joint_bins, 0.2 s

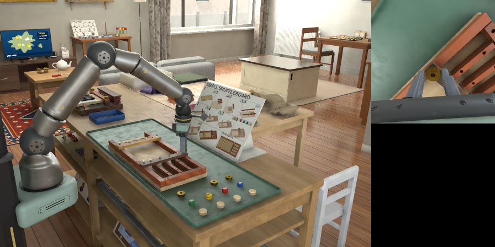R joints 31 35 2 92 -1 53 30, 530 -273 82, 1 0 -100, -85 -53 0, 33. Torso joints 408. Base. Camera -558 -1156 693, 73 59 -34, 63 -78 0

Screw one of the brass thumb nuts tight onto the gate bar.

141 129 146 128 115 129 56 76 128 128 128 128
